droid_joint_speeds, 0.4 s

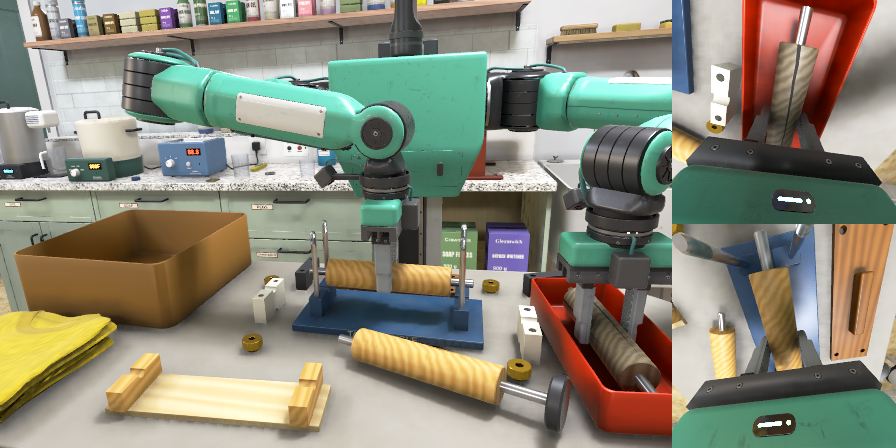R joints 100 21 -103 103 -82 79 -3, 527 -15 70, -2 0 -100, -99 11 2, 40. L joints 86 47 -91 100 -93 87 54, 601 251 35, -1 -1 -100, -3 100 -1, 40. Torso joints 608. Base. Camera 1138 32 334, -94 -18 -29, -17 98 -5

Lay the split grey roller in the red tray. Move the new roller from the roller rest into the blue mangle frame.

[-0.04, -0.02, -0.09, -0.01, -0.06, -0.10, 0.01, 0.75, 0.04, 0.00, -0.08, 0.00, 0.02, -0.05, 0.00, 0.74, -0.004, 0.000, 0.000, 0.000]
